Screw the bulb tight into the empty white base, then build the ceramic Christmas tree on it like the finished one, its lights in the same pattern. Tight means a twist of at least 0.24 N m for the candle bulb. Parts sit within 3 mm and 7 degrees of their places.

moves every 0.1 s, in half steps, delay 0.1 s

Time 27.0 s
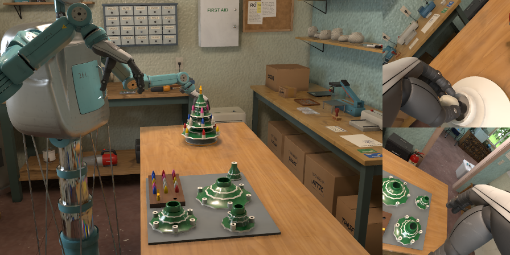C516 R448549537500600500597500474096t515488623i521606624m504606625e368541521 L509631784498600501400498502015t516468624i523439624m506438625e421578755

L500498500499556497500i500499500m500499500
Lt500501500i500498500m500498500
L502500501498488499500t499501500i500497500m500497500
L502500501500456500500t499502500i500497500m500497500
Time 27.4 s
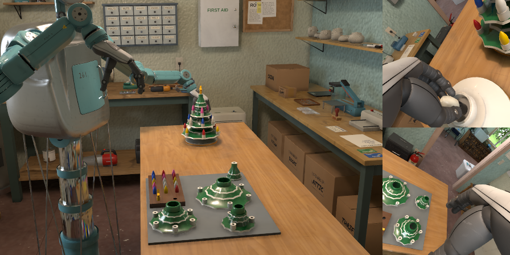C516 R448549537500600500597500474096t515488623i521606624m504606625e368541521 L509631784500600501406499533019t517471624i523438624m506437625e428570758

L501500498499428502500e454550480
L501500498500410500500
L502500501500398500500i500499501m500498500
L503500503500394500500t499501500i500498501e508540438
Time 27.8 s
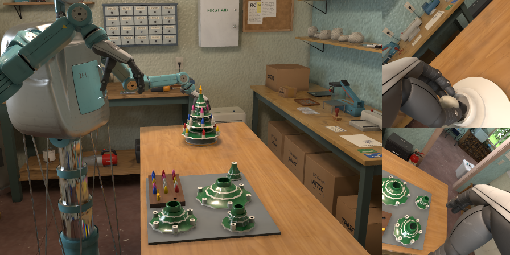C516 R448549537500600500597500474096t515488623i521606624m504606625e368541521 L509631784499600501402499479023t516473624i523435624m506434625e420579755

L503500503501392498500i500498501
L502500501500392500500t499501500i500498500
L500498500502392501500
L500500500502392501500
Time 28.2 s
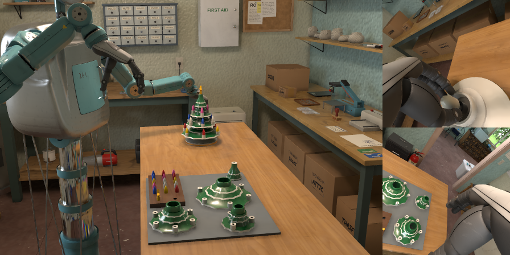C516 R448549537500600500597500474096t515488623i521606624m504606625e368541521 L510631784499600499445499416025t516473624i523433625m506433625e425585741

L501500498502400501500t500495500i500504500m500505500
L501500498501414503500
L500500500501440503500
Lt500499500i501500500m500500499
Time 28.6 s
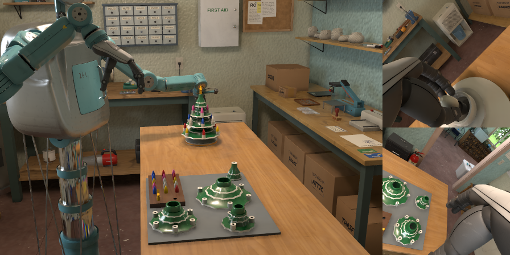C516 R448549537500600500597500474096t515488623i521606624m504606625e368541521 L510631784500600499510499400019t515471624i523436625m506437625e442576733

L498500499500508500500t500495498i500501499m500501499
L498500499500542500500t501490497i500503499m500503498
L500502500500570500500t501489497i499504499m500504499
L500500500500592500500m500504499
